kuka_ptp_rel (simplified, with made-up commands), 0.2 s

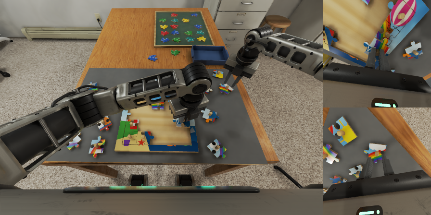R joints 70 43 -82 65 -100 79 -122, 537 -319 65, 0 1 -100, -59 -81 0, 26. L joints 52 -1 -75 91 51 -103 102, 341 -83 77, 1 0 -100, 33 -94 0, 10. Torso joints 375. Base. Head 0 57. Camera 110 -1 514, 54 0 -84, 0 -100 0

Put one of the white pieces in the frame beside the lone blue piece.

R: PTP_REL {A1 -0.32, A2 -0.47, A3 0.03, A4 -1.66, A5 0.06, A6 -0.52, A7 -1.17}
L: PTP_REL {A1 -0.58, A2 -0.87, A3 -0.26, A4 -0.83, A5 -0.42, A6 -0.13, A7 1.54}
L: GRIP(0.3)
